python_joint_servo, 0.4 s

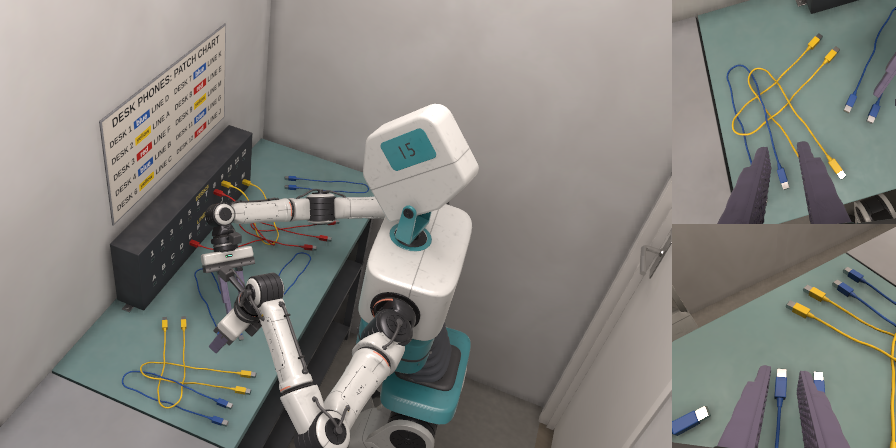R joints 73 -6 -58 50 98 -94 -76, 445 147 66, -44 53 -73, 77 64 0, 28. L joints 110 84 -76 124 99 -96 30, 399 348 206, 40 -8 -91, -21 -98 -1, 28. Torso joints 305. Camera -20 1265 1472, 16 -73 -66, -94 -31 12
right.servo_j([1.269, -0.097, -1.013, 0.881, 1.709, -1.649, -1.323])
right.gripper.move(0.028)
left.servo_j([1.917, 1.460, -1.320, 2.167, 1.730, -1.677, 0.527])
left.gripper.move(0.028)
torso.move(0.305)

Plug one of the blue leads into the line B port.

right.servo_j([1.277, -0.121, -1.019, 0.846, 1.705, -1.658, -1.362])
left.servo_j([1.917, 1.461, -1.320, 2.167, 1.731, -1.675, 0.525])
